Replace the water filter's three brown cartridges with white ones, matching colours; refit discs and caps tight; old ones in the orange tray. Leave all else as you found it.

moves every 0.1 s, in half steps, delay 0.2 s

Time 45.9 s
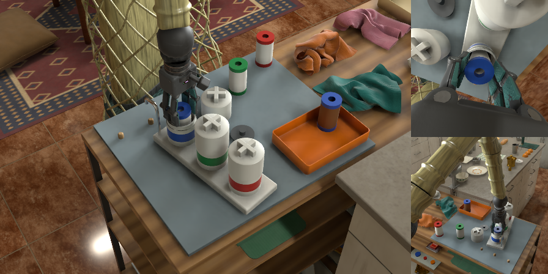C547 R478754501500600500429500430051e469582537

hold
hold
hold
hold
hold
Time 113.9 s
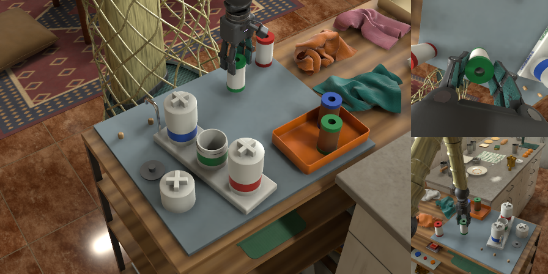C547 R515749543500600500429500430051e501574564

R475464404498500500500
R475464404
R473466404e466496477
R474468402e470500478
R474470402e468504473
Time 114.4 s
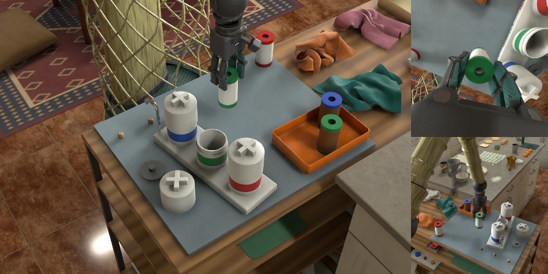C547 R507738514500600500429500430051e486570555

R474472402e466508471
R473476404e468512471
R479484416e474518472
R483494434e482520475
R491506461e491518481
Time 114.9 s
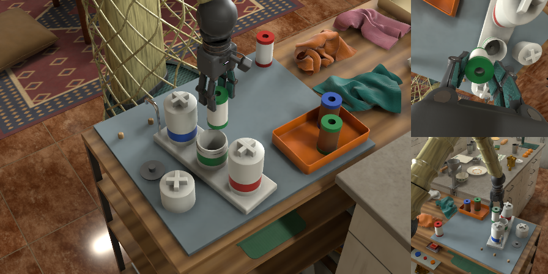C547 R500731490500600501429500430051e479572549

R495512486e499516488
R498512498
R502510500
R502506502
hold
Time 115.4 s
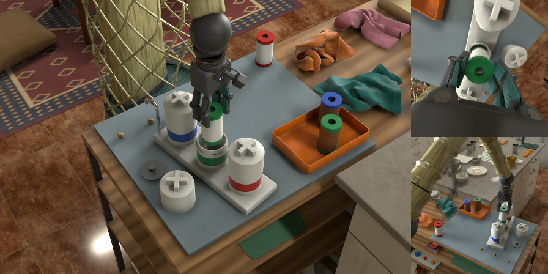C547 R498733480500600500429500430051e477577544

hold
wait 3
R502498502
hold
hold
hold
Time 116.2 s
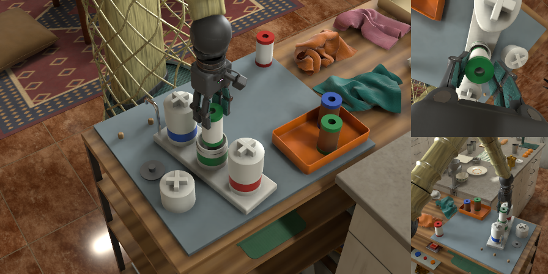C547 R498734480500600500429500430051e477577544

R498512502
R498530504
R498548502
R498556500
R498554502
R500546502
